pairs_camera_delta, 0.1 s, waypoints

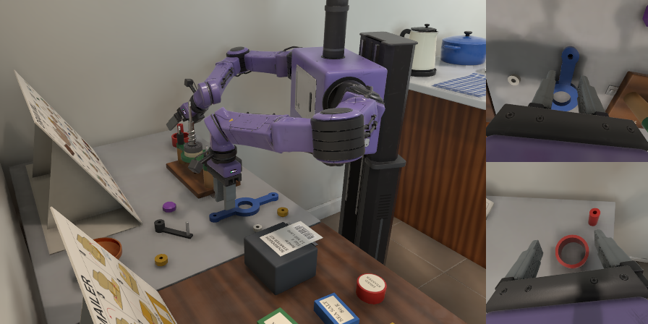R -229 -146 1496, -57 39 73, 64 -35 68, 87. L -48 101 1080, 1 90 44, -53 -37 76, 39. Base. Camera 613, -2 -90 -44

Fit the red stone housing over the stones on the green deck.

R: position x=-2 y=+15 z=+14 rotation rx=+0.5 ry=+1.5 rz=+1.1 | L: position x=+0 y=+0 z=+0 | base forward=+0 left=+0 turn_left=+0.0
